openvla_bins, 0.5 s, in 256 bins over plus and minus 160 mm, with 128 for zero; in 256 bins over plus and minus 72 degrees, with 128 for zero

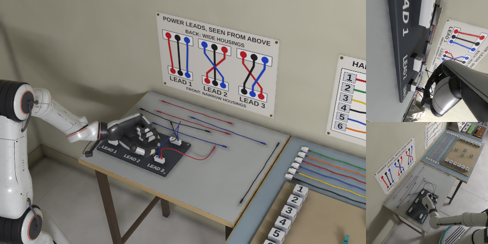R -87 98 1725, 83 53 -15, 49 -58 65, 0, tips 24 56 155, 26 75 157, 9 63 89, -14 61 79, -31 59 72. Base. Camera 2030, -6 -77 -64

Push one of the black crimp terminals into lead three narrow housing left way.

128 132 131 128 128 128 0 128 128 128 128 128 128 128 128 128 128 128 128 128 128 128 128 128 128
